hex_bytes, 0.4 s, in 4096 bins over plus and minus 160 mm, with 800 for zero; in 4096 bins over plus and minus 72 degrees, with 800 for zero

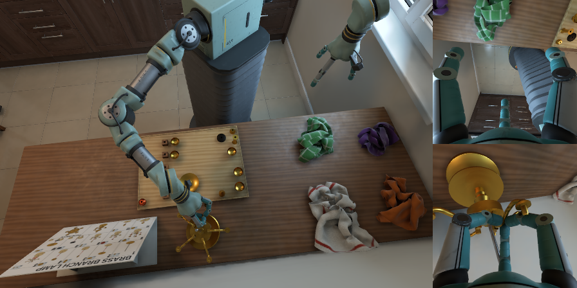R -63 846 56, 46 79 -40, 82 -55 -15, 5, tips 0 -13 132, 9 5 132, -8 5 132. L 401 614 553, 0 100 0, -75 0 -66, 142, tips 0 82 147, 71 -41 147, -71 -41 147. Base. Camera 1010, -2 92 39, 100 2 0

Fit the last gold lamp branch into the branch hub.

82B7F783C8777A178EFFF800800800800800800800800800800800800800800800000800800800800800800800800800800800800
